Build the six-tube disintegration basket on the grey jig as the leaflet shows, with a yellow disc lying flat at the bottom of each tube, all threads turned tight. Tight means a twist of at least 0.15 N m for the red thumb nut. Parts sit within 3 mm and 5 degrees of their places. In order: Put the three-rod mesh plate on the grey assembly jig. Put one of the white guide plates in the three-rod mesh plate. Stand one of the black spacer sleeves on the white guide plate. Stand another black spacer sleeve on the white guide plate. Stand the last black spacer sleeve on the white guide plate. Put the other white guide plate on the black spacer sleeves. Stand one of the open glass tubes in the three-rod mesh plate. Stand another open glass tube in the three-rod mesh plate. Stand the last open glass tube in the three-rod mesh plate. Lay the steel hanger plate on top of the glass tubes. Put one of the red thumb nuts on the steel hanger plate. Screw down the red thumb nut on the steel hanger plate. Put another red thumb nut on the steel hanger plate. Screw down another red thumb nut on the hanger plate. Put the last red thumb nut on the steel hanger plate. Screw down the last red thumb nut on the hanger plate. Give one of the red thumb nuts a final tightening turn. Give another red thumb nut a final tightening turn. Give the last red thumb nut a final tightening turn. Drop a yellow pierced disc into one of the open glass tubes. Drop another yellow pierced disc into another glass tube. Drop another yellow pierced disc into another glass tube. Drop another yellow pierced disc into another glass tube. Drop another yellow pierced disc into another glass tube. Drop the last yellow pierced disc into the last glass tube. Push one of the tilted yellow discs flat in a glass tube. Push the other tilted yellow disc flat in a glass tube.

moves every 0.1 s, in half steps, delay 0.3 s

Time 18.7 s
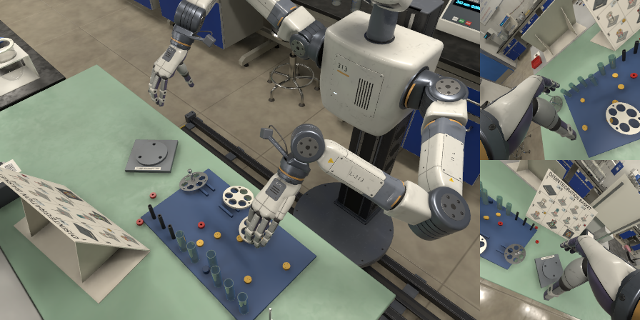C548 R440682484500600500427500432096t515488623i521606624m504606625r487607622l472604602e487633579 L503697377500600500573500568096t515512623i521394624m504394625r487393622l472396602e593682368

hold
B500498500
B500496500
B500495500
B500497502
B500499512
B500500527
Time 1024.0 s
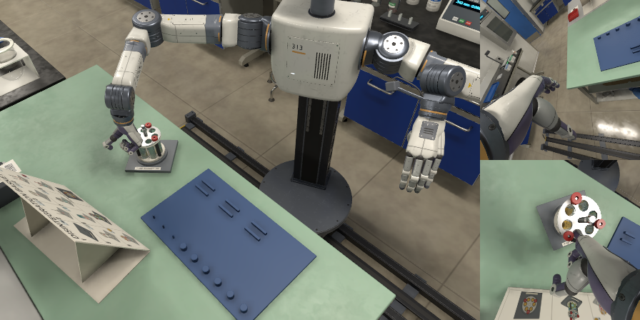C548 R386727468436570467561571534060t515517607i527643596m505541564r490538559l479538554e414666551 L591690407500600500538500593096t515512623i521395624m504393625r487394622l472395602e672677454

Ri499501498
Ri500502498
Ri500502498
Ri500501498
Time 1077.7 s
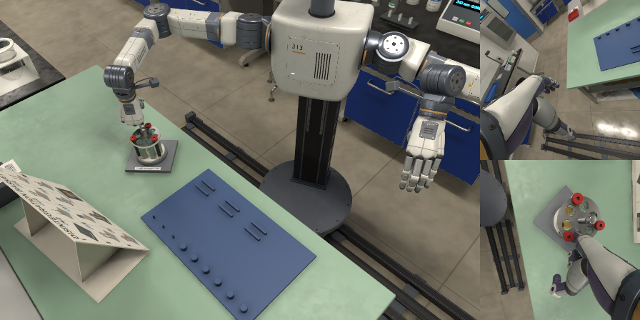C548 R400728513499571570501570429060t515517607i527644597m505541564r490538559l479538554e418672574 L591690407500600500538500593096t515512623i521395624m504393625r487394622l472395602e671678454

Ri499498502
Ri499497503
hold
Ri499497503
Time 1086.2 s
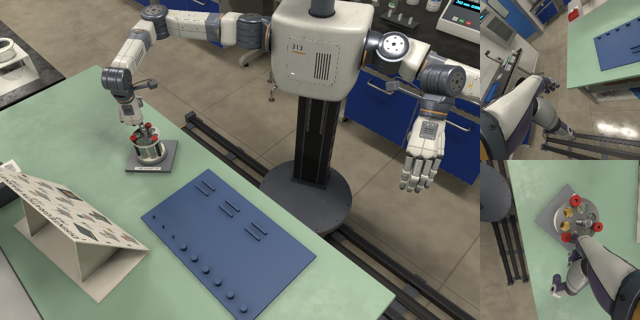C548 R400725512499566575502575434057t515517607i525638604m505541564r490538559l479538554e417671570 L591690407500600500538500593096t515512623i521395624m504393625r487394622l472395602e671678454

hold
Ri501502498
hold
Ri501502498
Ri501502498
Ri500502497
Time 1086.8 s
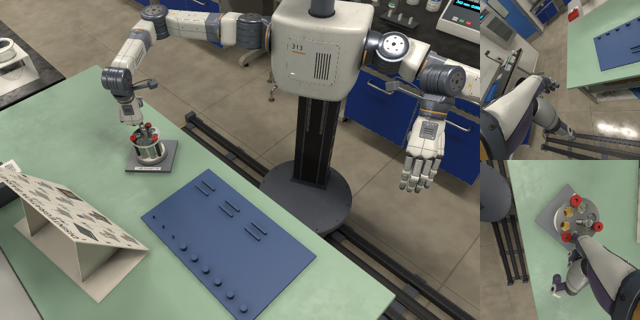C548 R400725512499566575502575434058t515517607i526639603m505541564r490538559l479538554e417671570 L591690407500600500538500593096t515512623i521395624m504393625r487394622l472395602e671678454

hold
Ri500502498
Ri500502498
hold
Ri500502498
hold
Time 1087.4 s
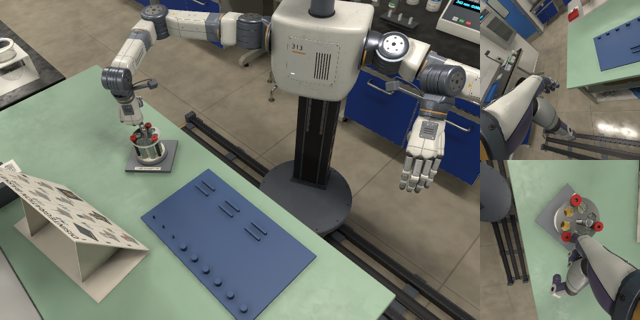C548 R400725512499566575501575434058t515517607i526640602m505541564r490538559l479538554e417671570 L591690407500600500538500593096t515512623i521395624m504393625r487394622l472395602e671678454

Ri501502498
hold
Ri500502498
hold
Ri500502498
hold
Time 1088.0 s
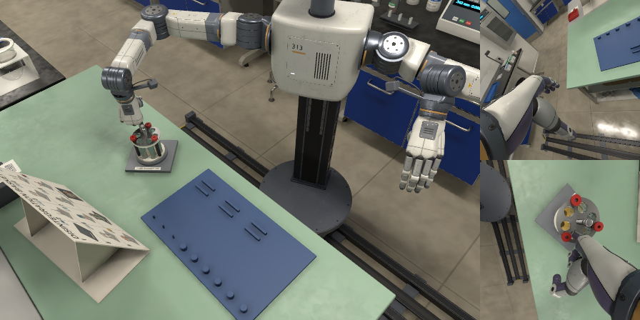C548 R400725512499566575501575434060t515517607i527643598m505541564r490538559l479538554e417671570 L591690407500600500538500593096t515512623i521395624m504393625r487394622l472395602e671678454

hold
Ri500502498
hold
Ri500502498
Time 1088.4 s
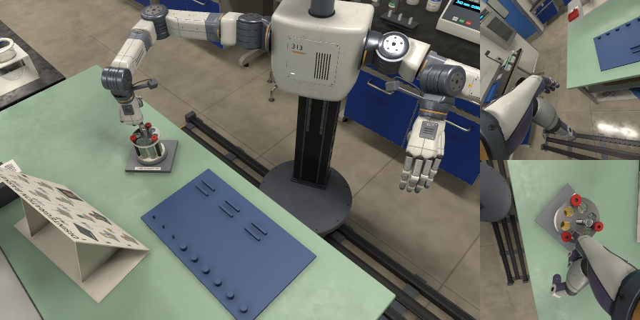C548 R400725512499566575501575434061t515517607i527644596m505541564r490538559l479538554e417671570 L591690407500600500538500593096t515512623i521395624m504393625r487394622l472395602e671678454

hold
hold
hold
Ri501501498
hold
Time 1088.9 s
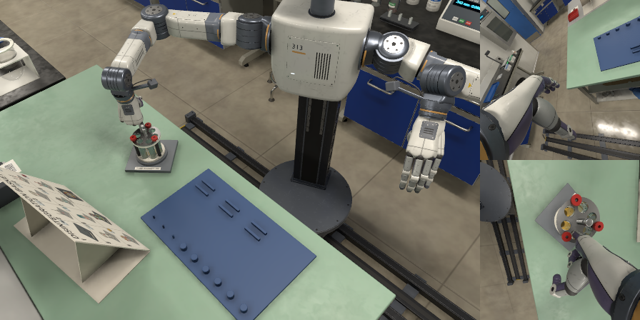C548 R400725512499566576502576434061t515517607i527645595m505541564r490538559l479538554e417671570 L591690407500600500538500593096t515512623i521395624m504393625r487394622l472395602e671678454

hold
R500502498498502502500i500499501
R500502500494502502500i499498503
R500504500492500500500i498497504
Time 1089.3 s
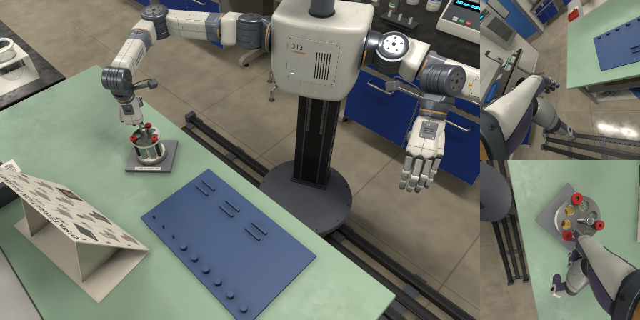C548 R400725513499565576502576435061t515517607i528645595m505541564r490538559l479538554e417671570 L591690407500600500538500593096t515512623i521395624m504393625r487394622l472395602e671678454

R500504502494500500500i497498503
R500506504494500500500i499500500
R500506504494500500500i501502498
R500506502
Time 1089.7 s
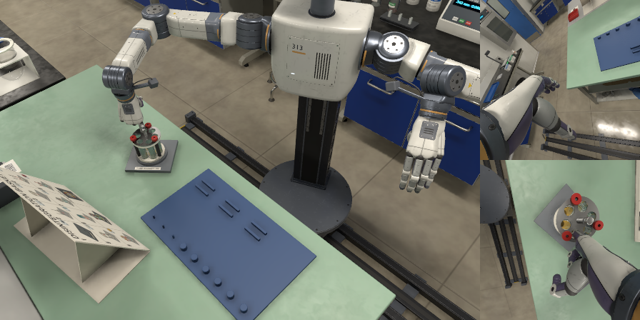C548 R400726512499568573501573432060t515517607i526642598m505541564r490538559l479538554e417671572 L591690407500600500538500593096t515512623i521395624m504393625r487394622l472395602e672678454

R500504502500500500500i501502498
R500506500i501502498
R500506500502500500500
R500506500506500500500i501502498
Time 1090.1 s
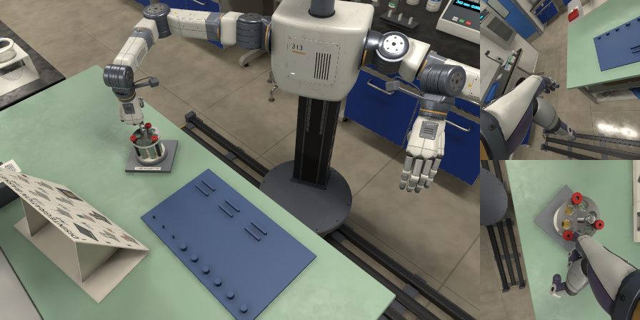C548 R400727513499570571501571430061t515517607i527644596m505541564r490538559l479538554e418671574 L591690407500600500538500593096t515512623i521395624m504393625r487394622l472395602e672678454

R500506500508500500500i500502498
R500500500500500500500i500502498
Ri499502498
hold
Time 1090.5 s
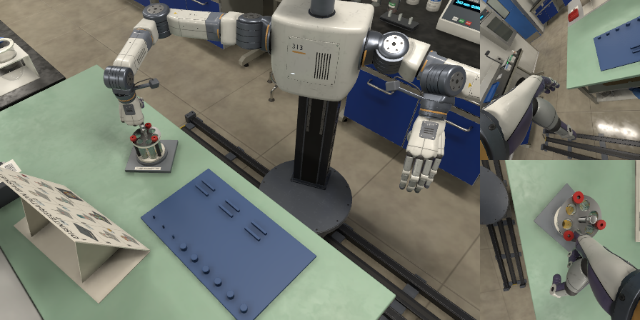C548 R400727513499569573501573431061t515517607i527646594m505541564r490538559l479538554e417671572 L591690407500600500538500593096t515512623i521395624m504393625r487394622l472395602e671677454

hold
hold
Ri499501499
hold
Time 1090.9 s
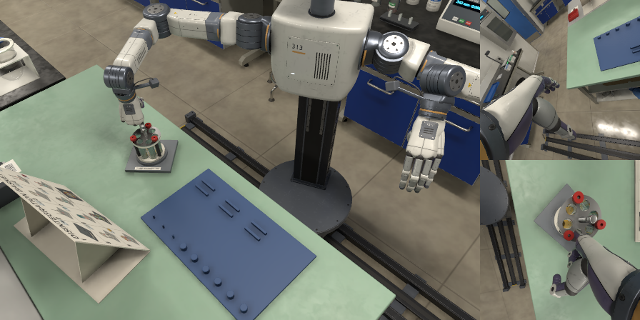C548 R400727513499570572501572430061t515517607i527646594m505541564r490538559l479538554e418671574 L591690407500600500538500593096t515512623i521395624m504393625r487394622l472395602e671678454

hold
Ri499502498
hold
Ri500502498
hold
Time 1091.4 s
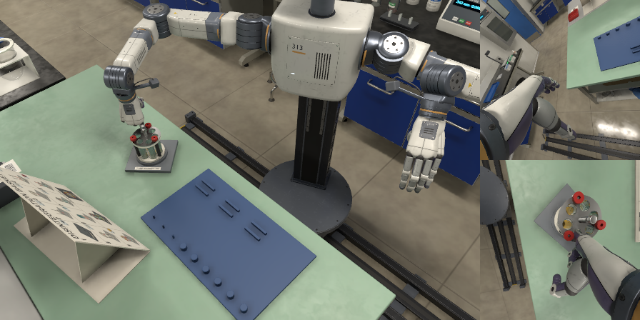C548 R400727513499569572501572431061t515517607i527646594m505541564r490538559l479538554e418671573 L591690407500600500538500593096t515512623i521395624m504393625r487394622l472395602e671678454

hold
hold
Ri500501499
hold
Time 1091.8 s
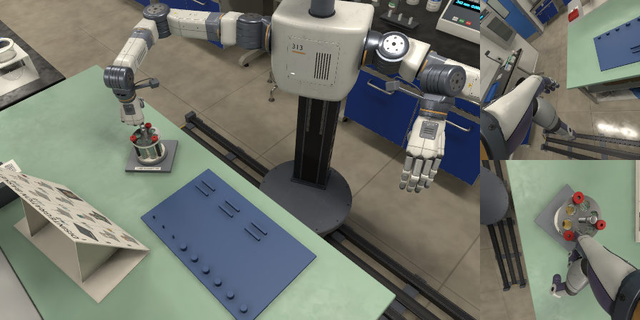C548 R400727513499569572501572431061t515517607i527646594m505541564r490538559l479538554e418671573 L591690407500600500538500593096t515512623i521395624m504393625r487394622l472395602e671678454

Ri500498502
Ri498496505
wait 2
Ri499498503
Ri499498503
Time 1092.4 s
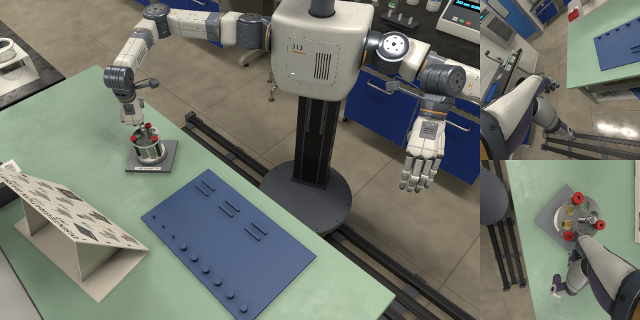C548 R400727513499570572501572430061t515517607i526644596m505541564r490538559l479538554e418671573 L591690407500600500538500593096t515512623i521395624m504393625r487394622l472395602e671678454

hold
hold
hold
hold
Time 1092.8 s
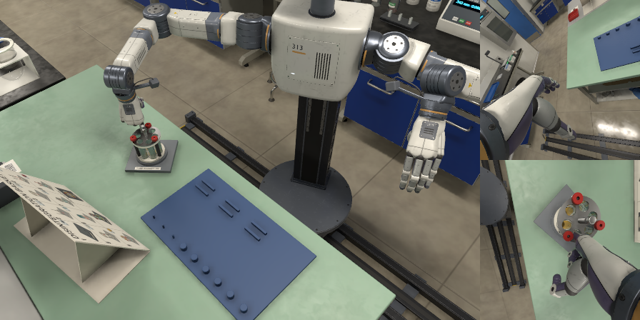C548 R400727513499570572501572430060t515517607i525642599m505541564r490538559l479538554e418671573 L591690407500600500538500593096t515512623i521395624m504393625r487394622l472395602e671678454

hold
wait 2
R498500500504502500500
R500498500508502502500
R500498498510500502500
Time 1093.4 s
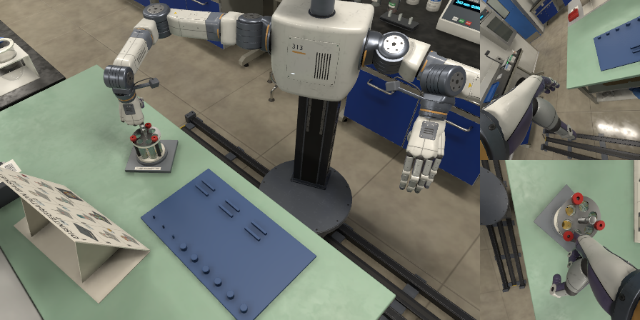C548 R400727513499570572501572430059t515517607i525642599m505541564r490538559l479538554e418671574 L591690407500600500538500593096t515512623i521395624m504393625r487394622l472395602e671678454

R500498498512500500500i499498502
R498498498512500500500
R498498498510500500500
R498500500508500502500
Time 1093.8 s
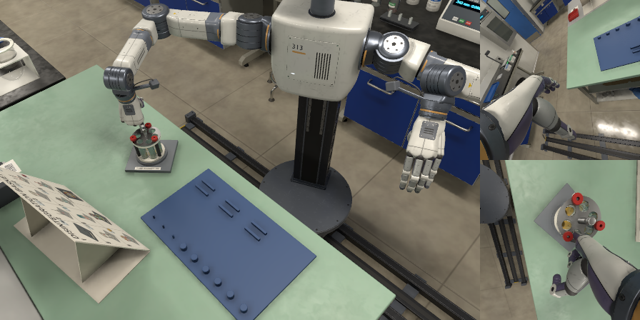C548 R401726512499567574500574433060t515517607i525642599m505541564r490538559l479538554e417671572 L591690407500600500538500593096t515512623i521395624m504393625r487394622l472395602e671678454

R500500502
hold
hold
hold
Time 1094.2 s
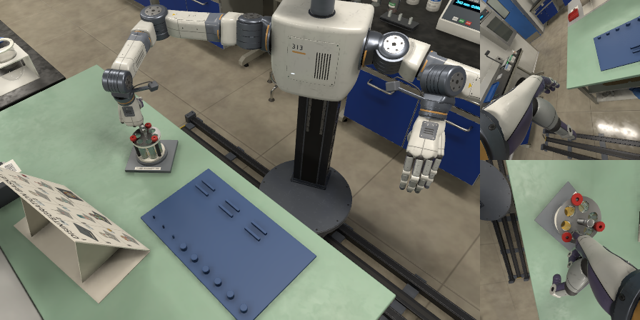C548 R400726512499564577500577436059t515517607i525642599m505541564r490538559l479538554e416671569 L591690407500600500538500593096t515512623i521395624m504393625r487394622l472395602e671678454

hold
hold
hold
hold
Ri500499501
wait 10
Ri500495506
hold
Ri500495505
hold
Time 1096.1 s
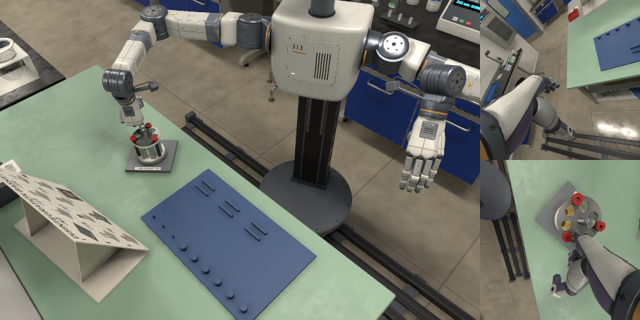C548 R400725512499563577500577437059t515517607i525641600m505541564r490538559l479538554e416670569 L591690407500600500538500593096t515512623i521395624m504393625r487394622l472395602e671678454

hold
hold
hold
hold
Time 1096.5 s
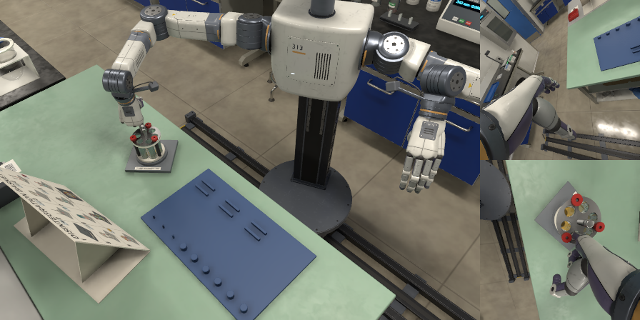C548 R401725512499563577500577437058t515517607i525639602m505541564r490538559l479538554e416670569 L591690407500600500538500593096t515512623i521395624m504393625r487394622l472395602e672678454

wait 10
Ri500498502
Ri500499501
Ri501500500
Ri501501499
